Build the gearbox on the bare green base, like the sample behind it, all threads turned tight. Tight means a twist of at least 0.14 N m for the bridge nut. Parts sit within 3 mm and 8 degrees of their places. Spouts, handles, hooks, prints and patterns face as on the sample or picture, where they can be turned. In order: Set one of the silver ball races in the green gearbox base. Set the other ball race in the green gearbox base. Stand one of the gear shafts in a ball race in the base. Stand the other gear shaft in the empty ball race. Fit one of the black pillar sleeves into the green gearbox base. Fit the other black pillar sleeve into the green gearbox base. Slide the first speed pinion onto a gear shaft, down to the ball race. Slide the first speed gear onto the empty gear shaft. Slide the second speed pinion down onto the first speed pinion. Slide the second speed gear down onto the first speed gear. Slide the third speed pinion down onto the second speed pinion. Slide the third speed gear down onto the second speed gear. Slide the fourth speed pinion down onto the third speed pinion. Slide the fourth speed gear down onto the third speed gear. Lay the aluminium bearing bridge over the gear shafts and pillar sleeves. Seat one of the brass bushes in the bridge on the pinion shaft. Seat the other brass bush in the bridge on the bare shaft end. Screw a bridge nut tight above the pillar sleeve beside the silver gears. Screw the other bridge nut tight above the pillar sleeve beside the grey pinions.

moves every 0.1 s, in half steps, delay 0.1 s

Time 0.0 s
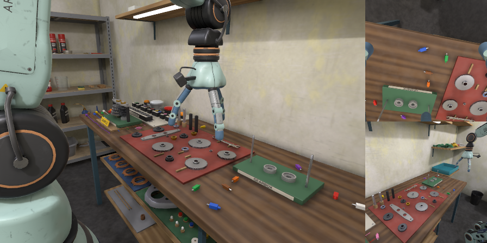C517 R515540381500600500466500594142t500418647i571541647m429541647e456437330

hold
R501492501
R501478501e500480500
R503464500e500460503
R504460501e502450504
R503474500500500500500e503458506
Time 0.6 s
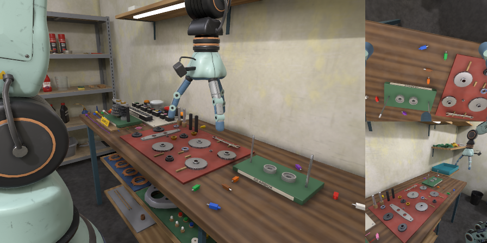C517 R515533381500600500466500594142t500418647i571541647m429541647e456431330

R496492499e503478503
hold
R494502497499500501500
hold
hold
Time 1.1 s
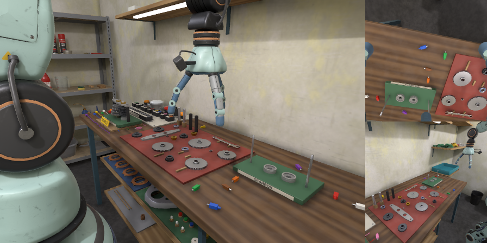C517 R514532381500600500466500594142t500418647i571541647m429541647e456428331

hold
B501501501
B502504504
B504509509
B506513513
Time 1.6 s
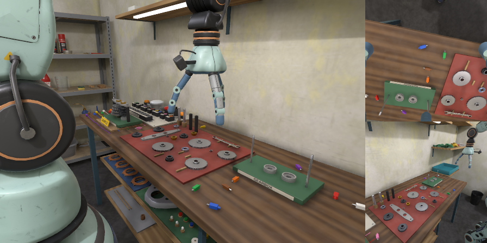C517 R514532384500600500465500594142t500418647i571541647m429541647e457428333

B508516516
B509519518
R500500500 B510523522
B511526525
B513528528
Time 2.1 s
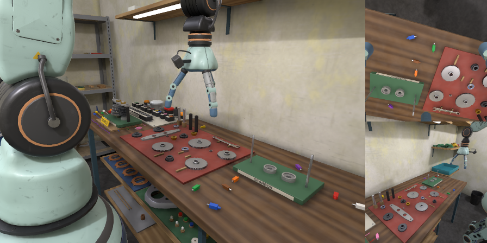C517 R510532401500600500458500591142t500418647i571541647m429541647e457428346

B514531531
B515533533
B516535534
B516537536
B517538537
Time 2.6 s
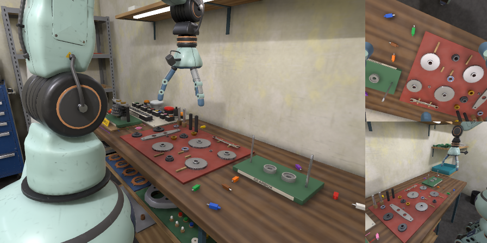C517 R500532432500600499446500584142t500418647i571541647m429541647e455428367

B517538538
B517539539
B517539538
B517538537
B517537537
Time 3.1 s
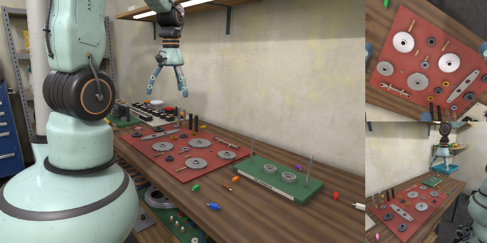C517 R485532462500600499434500575142t500418647i571541647m429541647e450428391

B516536536
B515535534
B515533533
B514531531
B513529528
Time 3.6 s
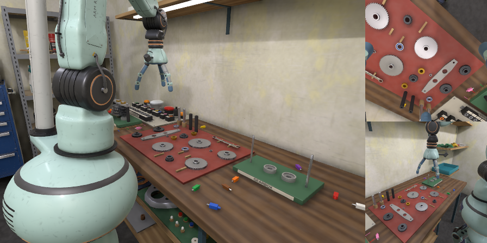C517 R470532483500600499426500567142t500418647i571541647m429541647e443428412

B511525525
B510522522
B509519519
B507516515
B506512512
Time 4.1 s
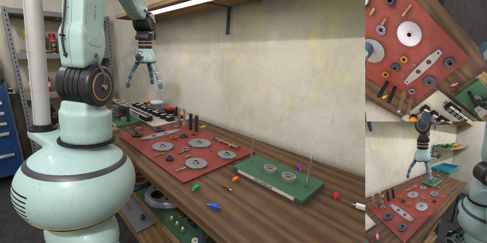C517 R458532498500600499420500561142t500418647i571541647m429541647e437428424

B504508508
B502504505
hold
hold
hold
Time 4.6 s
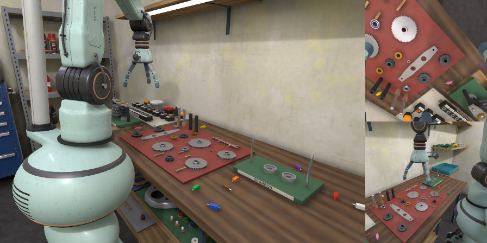C517 R456532500500600499420500560142t500418647i571541647m429541647e436428426

hold
hold
hold
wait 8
R504504507500496500500t500511500i491495500m509495500
R508510517500494500500t500512500i490494500m510494500
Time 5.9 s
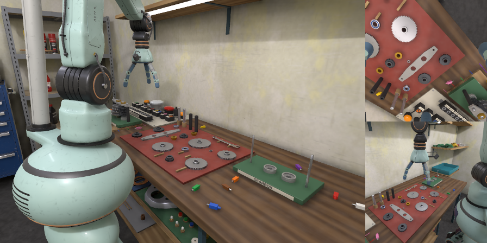C517 R456532500500600500419500559142t500418647i571541647m429541647e436428427

R514516525500494500500t500511500i490495500m510495500
R518520533500492500500t500507499i491495499m509495499
R520524541500492500500t500506500i491495500m509495500
R524528548502494500500t500505500i491494500m509494500
R527532553502494500500t500506500i490494500m510494500
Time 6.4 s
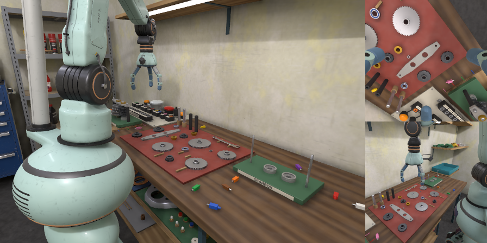C517 R461538510500600499415500553109t500435647i553531647m447531647e440431439

R530534557500492500500t500507500i490494500m510494500
R533534560500492500500t500508500i490494500m510494500
R533536560502492500500t500508500i490494499m510494499
R530536559502494500500t500508500i490494495m510494495
R531536561502494500500t500508500i489494491m511494491
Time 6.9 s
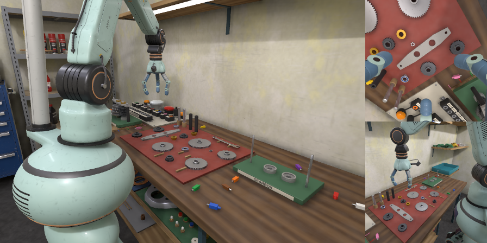C517 R470548526499600499412500547078t500446647i538522646m462522646e447439457

R531534561501492498500t500508500i489494487m511494487
R531536561501492498500t500511495i496498494m504498494
R530536559502494500500t500512491i497498494m503498494
R532536558502494500500t500512489
R530534559502492500500t500512491i496498497m504498497
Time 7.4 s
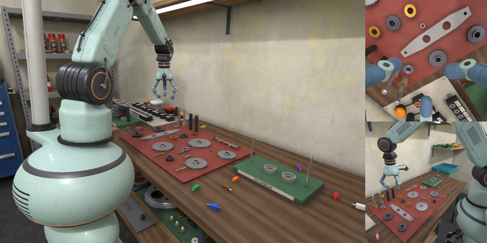C517 R478558543500600499409500541051t500463639i528516633m472516633e453451472

R531536561502492500500t500518495i483491490m517491490
R531536561502492500500t500499500i500501500m500501500
R530536559500494500500t500499498i501500500m499500500
R530540557502494500500t500493498i509505504m491505504
R529548553502492500500t500498498
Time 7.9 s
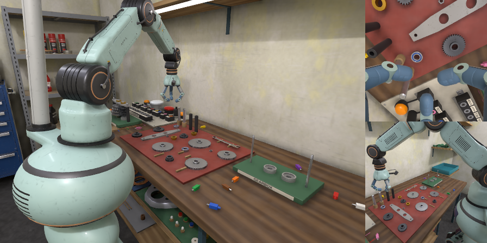C517 R485567558499600499406500535040t500470634i524514631m476514631e459468486

R522556540
R514566525
R505570513
R501572504
R500568500
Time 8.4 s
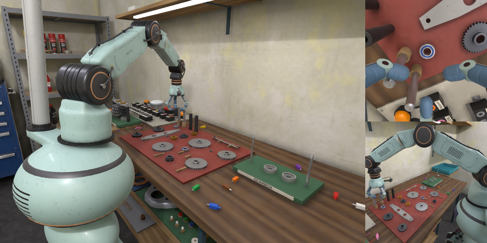C517 R490587566499600500405500532047t500468633i527516632m473516632e462483493

R500562500
R500550500
R500542500
R500532500500498500500
R500522500
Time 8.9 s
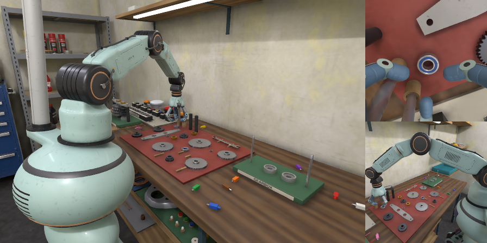C517 R490600565499600500405500532047t500468633i527516632m473516632e464491496

R500512500
hold
hold
hold
R499510494
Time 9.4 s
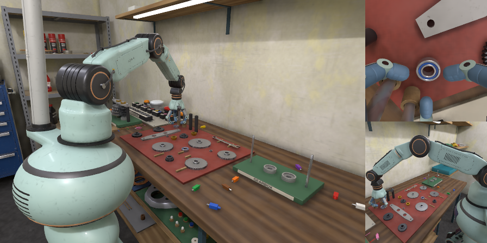C517 R490602565500600500405500532047t500468633i527516632m473516632e464492497

R496522491
R496528493
R500526498501500498500
R500516500
hold
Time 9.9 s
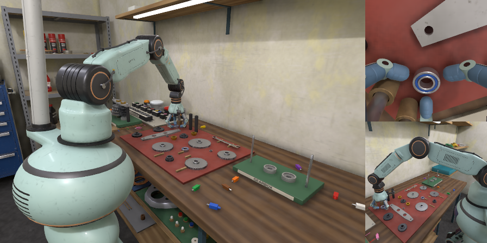C517 R489607564500600500405500532047t500468633i527516632m473516632e464494497

hold
Rt500505499i495497500m505497500
Rt500511499i490494500m510494500
Rt500511500
Rt500505500i496497500m504497500
Rt500499500
